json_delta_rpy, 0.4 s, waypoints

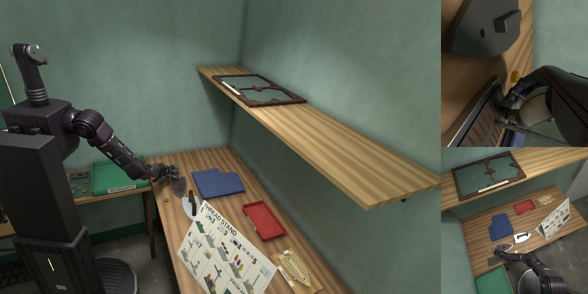R 491 -413 31, 20 -68 -71, 96 29 0, 9, tips 13 29 104, 21 50 106, 6 51 105, -8 34 51, -18 34 45. Base. Camera -772 -720 1048, 86 2 -51, 8 -99 8

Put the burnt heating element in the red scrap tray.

{"arm": {"position": {"x": 0.8, "y": 0.7, "z": 11.1}, "rotation": {"roll": -3.3, "pitch": 4.1, "yaw": 0.4}, "grip": 0.00, "thumb": {"thumb_x": 2.2, "thumb_y": 19.7, "thumb_z": -8.2}, "index": {"index_x": -2.5, "index_y": -10.7, "index_z": -3.9}, "middle": {"middle_x": -0.8, "middle_y": -8.1, "middle_z": -3.7}, "ring": {"ring_x": 0.0, "ring_y": 0.5, "ring_z": -1.8}, "little": {"little_x": 0.0, "little_y": 0.0, "little_z": -2.2}}, "base": {"forward": 0.1, "left": -0.1, "turn_left": 0.0}}
